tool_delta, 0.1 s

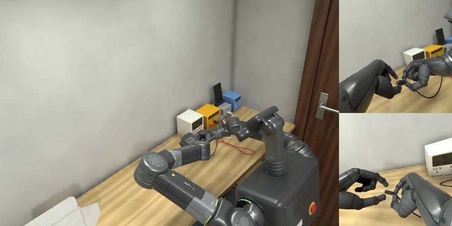R 63 912 1155, -63 53 -57, -65 4 76, 0, tips 17 36 107, 19 52 108, 7 45 63, -10 43 56, -22 42 51. L 50 878 1136, 10 83 55, 56 41 -72, 9, tips 15 -30 124, 15 -64 125, 6 -43 74, -10 -40 66, -21 -39 59. Base. Camera 1012, -4 52 86, 100 7 0

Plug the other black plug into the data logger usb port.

R500500500500500500500t501508496i501493496m500500500r500500500l500500500 L499500509502501503501t500501500i500500501m500500500r500500500l500499500 B500500500
